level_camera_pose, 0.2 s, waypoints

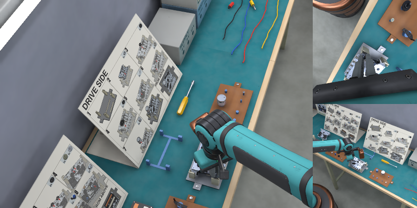R 53 1169 640, 0 100 0, -92 0 -40, 7. Camera 2014, -8 79 61, 99 10 0
R513792410500600500408500460007

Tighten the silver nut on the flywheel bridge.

R512792410500600500402500519004
